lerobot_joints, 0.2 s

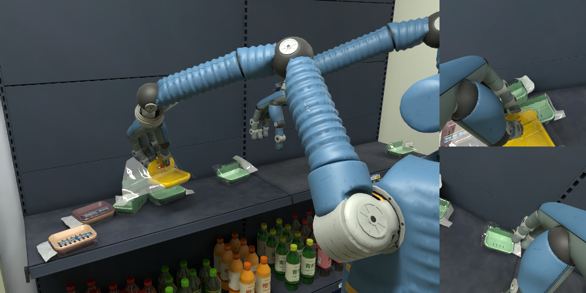R joints 153 4 39 95 -57 -41 67, 701 13 242, 2 7 -100, 100 1 2, 126, tips 26 -1 198, 37 151 200, 7 151 200, -22 152 194. L joints 140 -14 -49 93 -96 57 128, 768 430 214, 8 -32 -94, -97 -23 0, 11, tips 27 -54 198, 37 -92 200, 7 -90 199, -22 -87 193. Torso joints 488. Camera -415 843 638, 84 -46 -29, -49 -87 -1
{"right_j1.pos": 153.1, "right_j2.pos": 4.0, "right_j3.pos": 39.2, "right_j4.pos": 95.0, "right_j5.pos": -57.5, "right_j6.pos": -40.8, "right_j7.pos": 66.6, "right_grip.pos": 82, "right_thumb_x.pos": 26.4, "right_thumb_y.pos": -1.3, "right_thumb_z.pos": 198.0, "right_index_x.pos": 36.9, "right_index_y.pos": 150.9, "right_index_z.pos": 199.5, "right_middle_x.pos": 7.1, "right_middle_y.pos": 150.9, "right_middle_z.pos": 199.6, "right_ring_x.pos": -22.0, "right_ring_y.pos": 152.1, "right_ring_z.pos": 193.7, "left_j1.pos": 139.5, "left_j2.pos": -13.8, "left_j3.pos": -48.9, "left_j4.pos": 92.6, "left_j5.pos": -96.1, "left_j6.pos": 57.3, "left_j7.pos": 128.2, "left_grip.pos": 7, "left_thumb_x.pos": 27.3, "left_thumb_y.pos": -54.1, "left_thumb_z.pos": 197.8, "left_index_x.pos": 37.1, "left_index_y.pos": -92.3, "left_index_z.pos": 199.6, "left_middle_x.pos": 7.1, "left_middle_y.pos": -89.9, "left_middle_z.pos": 199.2, "left_ring_x.pos": -22.1, "left_ring_y.pos": -86.8, "left_ring_z.pos": 193.3, "t1.pos": 487.6}

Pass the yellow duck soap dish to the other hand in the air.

{"right_j1.pos": 152.7, "right_j2.pos": 2.8, "right_j3.pos": 37.0, "right_j4.pos": 97.1, "right_j5.pos": -60.5, "right_j6.pos": -29.1, "right_j7.pos": 75.0, "right_grip.pos": 82, "right_thumb_x.pos": 26.8, "right_thumb_y.pos": -0.7, "right_thumb_z.pos": 197.9, "right_index_x.pos": 36.8, "right_index_y.pos": 150.9, "right_index_z.pos": 199.5, "right_middle_x.pos": 7.1, "right_middle_y.pos": 150.4, "right_middle_z.pos": 199.6, "right_ring_x.pos": -22.0, "right_ring_y.pos": 151.8, "right_ring_z.pos": 193.7, "left_j1.pos": 142.1, "left_j2.pos": -14.6, "left_j3.pos": -41.7, "left_j4.pos": 91.6, "left_j5.pos": -99.1, "left_j6.pos": 56.0, "left_j7.pos": 128.0, "left_grip.pos": 0, "left_thumb_x.pos": 28.4, "left_thumb_y.pos": -85.1, "left_thumb_z.pos": 186.8, "left_index_x.pos": 36.4, "left_index_y.pos": -75.5, "left_index_z.pos": 193.6, "left_middle_x.pos": 7.2, "left_middle_y.pos": -81.8, "left_middle_z.pos": 195.3, "left_ring_x.pos": -21.7, "left_ring_y.pos": -83.5, "left_ring_z.pos": 191.9, "t1.pos": 486.8}
